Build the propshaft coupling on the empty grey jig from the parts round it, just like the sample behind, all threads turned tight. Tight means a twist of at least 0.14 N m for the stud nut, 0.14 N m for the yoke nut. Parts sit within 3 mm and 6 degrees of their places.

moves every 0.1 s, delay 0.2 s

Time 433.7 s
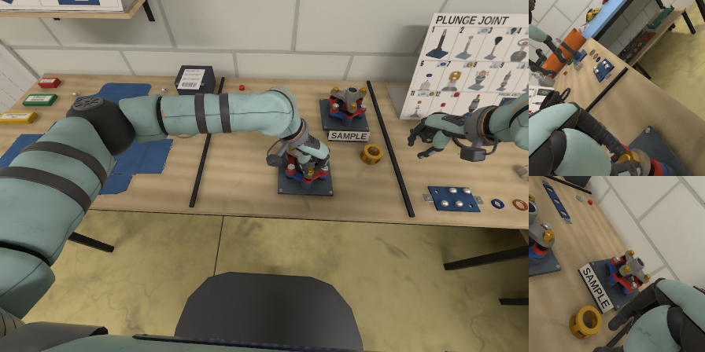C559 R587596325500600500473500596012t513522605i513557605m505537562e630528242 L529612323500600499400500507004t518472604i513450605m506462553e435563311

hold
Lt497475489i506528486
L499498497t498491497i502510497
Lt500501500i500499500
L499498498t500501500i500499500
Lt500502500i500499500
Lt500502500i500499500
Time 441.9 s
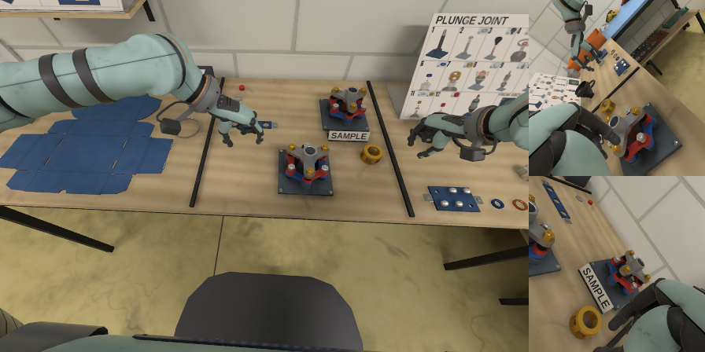C559 R587595325500600500473500596012t513522605i513557605m505537562e630528243 L489588325505600501400505493032t512491605i513430605m505464562e395546299

hold
hold
hold
hold
hold
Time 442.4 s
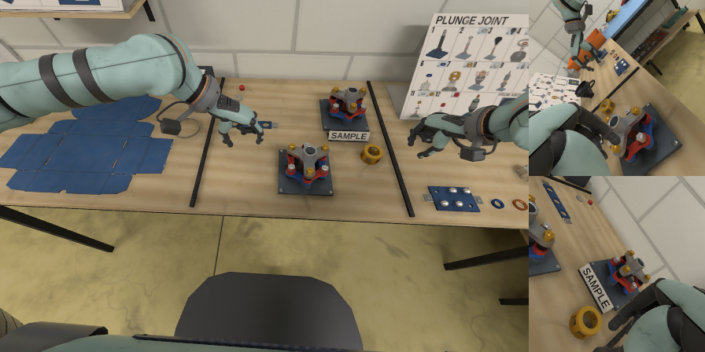C559 R587595325500600500473500596012t513522605i513557605m505537562e631528243 L489588325505600501400505493032t512491605i513430605m505464562e396546299

done
